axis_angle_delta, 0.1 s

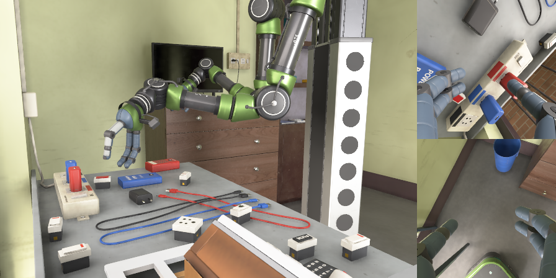R 443 -448 903, 41 -26 -87, -62 -79 -6, 82, tips 0 -50 145, 12 49 146, -12 49 146. L 627 295 820, 32 35 -88, 41 79 46, 59, tips 0 39 145, 12 -38 146, -12 -38 147. Base. Camera 481 1159 1003, -11 -98 -16, -99 11 0

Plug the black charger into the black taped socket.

right gripper: 8.2; thumb: 0.0 0.0 0.0; index: 0.0 0.0 0.0; middle: 0.0 0.0 0.0
left position: -2.0 1.0 0.3; rotation: 0.12 0.83 -0.54 21.6; gripper: 5.9; thumb: 0.0 0.0 0.0; index: 0.0 0.0 0.0; middle: 0.0 0.0 0.0
base: 0.0 0.0 0.0
